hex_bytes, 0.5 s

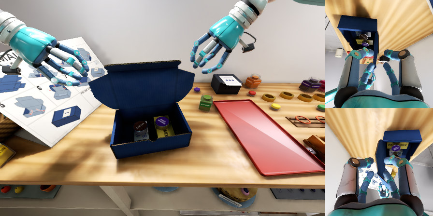R 117 127 374, -51 85 13, -58 -23 -79, 36, tips 0 -25 123, 25 0 123, 0 25 123, -25 0 123. L -236 139 321, 58 79 21, -76 43 49, 36, tips 0 25 123, 24 0 123, 0 -25 123, -24 0 123. Base. Head -8 39. Camera 360, 0 63 78, 100 0 0

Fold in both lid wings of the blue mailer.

7CC6C38635B08058F5B66800800800800800800800800800800800800800800800800800800B61800800800800800800800800800800800800800800800800800
